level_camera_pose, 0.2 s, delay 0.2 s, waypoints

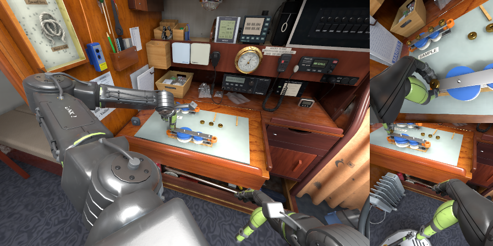R 155 465 166, -51 86 5, 29 12 95, 96, tips 15 -12 123, 21 106 124, 4 106 125, -13 107 122, -28 104 102. L -58 457 548, 0 100 0, 3 0 -100, 17, tips 15 -31 124, 24 -65 125, 6 -62 125, -10 -40 63, -21 -39 57. Base. Head 59 38. Camera 528, 0 62 78, 100 0 0
R539616291449586505529512595096t500500500i500500500m500500500r500500500l500500500 L485614387500600500503500400017t500500500i500500500m500500500r500500500l500500500 B500500500 E500500

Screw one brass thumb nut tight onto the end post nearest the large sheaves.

R539616292449586505530512595096 L485614387500600500442500419002t500486496i499509498m500506498r500500496l501499497
